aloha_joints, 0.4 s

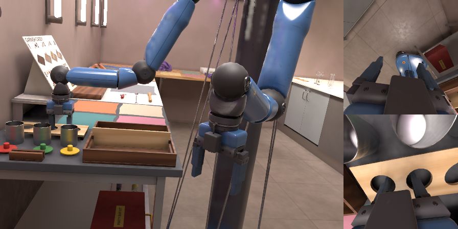R joints 35 19 72 0 -90 -84, 462 -486 869, 0 0 -100, 75 -67 0, 55. L joints 7 12 101 0 -114 -7, 496 269 984, 0 0 -100, 0 -100 0, 94. Torso joints 796. Base. Camera 1032 581 1286, -73 -63 -26, -67 74 10
[0.128, 0.217, 1.768, 0.000, -1.985, -0.128, 1.00, 0.616, 0.326, 1.250, -0.001, -1.579, -1.459, 0.58, 0.796, 0.000, 0.000, 0.000]

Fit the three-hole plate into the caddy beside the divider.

[0.128, 0.217, 1.768, 0.000, -1.985, -0.128, 1.00, 0.617, 0.325, 1.251, -0.001, -1.579, -1.459, 0.17, 0.796, 0.000, 0.000, 0.000]
